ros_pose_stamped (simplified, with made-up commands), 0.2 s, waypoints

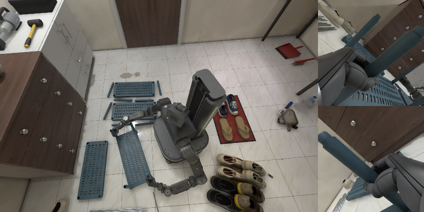R 599 -232 161, 37 93 -1, 93 -37 0, 2, tips 14 30 102, 20 46 104, 6 43 104, -8 37 46, -18 35 43. L 408 233 160, 8 -100 0, -100 -8 0, 3, tips 13 -29 103, 21 -47 105, 5 -42 104, -9 -37 47, -18 -35 42. Base. Camera 320 368 1559, -16 -46 -87, -93 37 -3
right_pose: {position: {x: 0.5994, y: -0.2316, z: 0.1609}, orientation: {x: -0.588, y: -0.398, z: -0.584, w: 0.393}}
right_gripper: {position: 0.0020}
right_thumb: {thumb_x: 0.0141, thumb_y: 0.0300, thumb_z: 0.1025}
right_index: {index_x: 0.0196, index_y: 0.0463, index_z: 0.1035}
right_middle: {middle_x: 0.0064, middle_y: 0.0429, middle_z: 0.1042}
right_ring: {ring_x: -0.0082, ring_y: 0.0366, ring_z: 0.0462}
right_little: {little_x: -0.0183, little_y: 0.0350, little_z: 0.0429}
left_pose: {position: {x: 0.4079, y: 0.2329, z: 0.1601}, orientation: {x: 0.519, y: -0.479, z: 0.520, w: 0.481}}
left_gripper: {position: 0.0026}
left_thumb: {thumb_x: 0.0132, thumb_y: -0.0293, thumb_z: 0.1033}
left_index: {index_x: 0.0206, index_y: -0.0466, index_z: 0.1052}
left_middle: {middle_x: 0.0048, middle_y: -0.0423, middle_z: 0.1036}
left_ring: {ring_x: -0.0085, ring_y: -0.0367, ring_z: 0.0471}
left_little: {little_x: -0.0184, little_y: -0.0352, little_z: 0.0423}
base: {forward: 0.0000, left: 0.0000, turn_left: 0.000}

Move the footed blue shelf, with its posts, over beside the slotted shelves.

right_pose: {position: {x: 0.5993, y: -0.2343, z: 0.1591}, orientation: {x: -0.587, y: -0.395, z: -0.585, w: 0.396}}
right_gripper: {position: 0.0000}
right_thumb: {thumb_x: 0.0148, thumb_y: 0.0380, thumb_z: 0.0995}
right_index: {index_x: 0.0187, index_y: 0.0408, index_z: 0.1015}
right_middle: {middle_x: 0.0060, middle_y: 0.0408, middle_z: 0.1033}
right_ring: {ring_x: -0.0082, ring_y: 0.0362, ring_z: 0.0467}
right_little: {little_x: -0.0181, little_y: 0.0351, little_z: 0.0430}
left_pose: {position: {x: 0.4072, y: 0.2346, z: 0.1586}, orientation: {x: 0.519, y: -0.481, z: 0.518, w: 0.480}}
left_gripper: {position: 0.0000}
left_thumb: {thumb_x: 0.0174, thumb_y: -0.0628, thumb_z: 0.0846}
left_index: {index_x: 0.0146, index_y: -0.0248, index_z: 0.0944}
left_middle: {middle_x: 0.0040, middle_y: -0.0304, middle_z: 0.0958}
left_ring: {ring_x: -0.0085, ring_y: -0.0360, ring_z: 0.0479}
left_little: {little_x: -0.0182, little_y: -0.0352, little_z: 0.0423}
base: {forward: -0.0001, left: 0.0000, turn_left: 0.000}
